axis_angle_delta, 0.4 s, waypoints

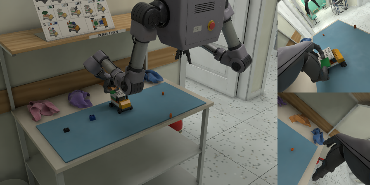R 330 -310 238, 0 -1 -100, 100 0 0, 96, tips 15 -12 123, 26 105 124, 5 106 125, -16 106 122, -40 102 103. L 402 193 133, -9 -2 -100, -7 100 -1, 15, tips 15 -25 108, 23 -65 110, 5 -45 63, -12 -43 56, -28 -40 52. Base. Camera -996 1033 935, 72 -53 -44, -60 -80 -1

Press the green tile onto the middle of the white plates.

right position: 0.0 0.0 0.0; rotation: 0.99 0.03 0.12 0.1
left position: 2.7 -5.1 -0.7; rotation: 0.12 0.28 0.95 4.0; gripper: 0.0; thumb: 0.1 -0.5 -0.2; index: 0.0 0.5 -0.2; middle: 0.0 0.0 0.0; ring: 0.0 0.0 0.1; little: 0.0 0.0 0.0
base: 0.0 0.0 0.0
